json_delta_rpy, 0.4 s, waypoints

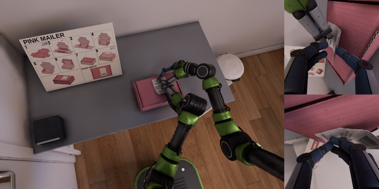R 642 -26 855, -1 82 -58, -99 6 11, 0, tips 0 -5 145, 12 4 145, -12 3 146. L 568 -30 877, 81 19 -55, -55 -4 -83, 15, tips 0 17 146, 12 -16 147, -12 -16 146. Base. Camera 269 222 1770, 32 -14 -94, -27 -96 5

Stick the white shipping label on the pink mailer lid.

{"right": {"position": {"x": -1.6, "y": -1.0, "z": -14.0}, "rotation": {"roll": -0.7, "pitch": 0.3, "yaw": 0.1}, "thumb": {"thumb_x": 0.0, "thumb_y": 0.6, "thumb_z": -0.5}, "index": {"index_x": 0.0, "index_y": -0.6, "index_z": 0.8}, "middle": {"middle_x": 0.0, "middle_y": -1.9, "middle_z": -0.9}}, "left": {"position": {"x": 1.0, "y": -0.3, "z": -0.5}, "thumb": {"thumb_x": 0.0, "thumb_y": 0.1, "thumb_z": 0.1}, "index": {"index_x": 0.0, "index_y": 0.1, "index_z": 0.0}, "middle": {"middle_x": 0.0, "middle_y": 0.7, "middle_z": -0.1}}, "base": {"forward": -0.1, "left": 0.0, "turn_left": 0.0}}
